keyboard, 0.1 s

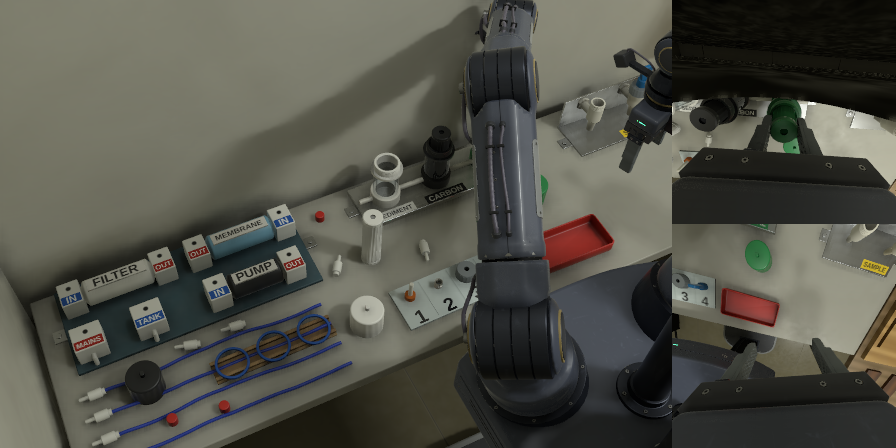R 509 1057 942, 0 100 -1, 72 0 70, 80. L 287 1137 1106, 0 100 0, 91 0 41, 35. Base. Camera 1281, 0 80 60, 100 0 0

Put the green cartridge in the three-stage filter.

L> f2 x9
